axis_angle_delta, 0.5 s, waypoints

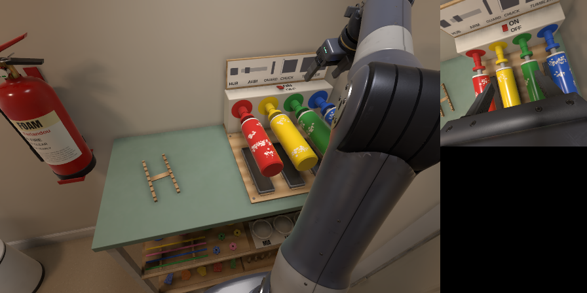R 539 -280 354, 48 0 -87, 1 -100 1, 80. Base. Head -12 44. Camera 21 136 637, 70 -15 -69, -21 -98 0

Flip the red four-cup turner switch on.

position: -0.2 0.0 0.1; rotation: 0.08 0.99 0.14 0.1
base: 0.1 0.0 0.1
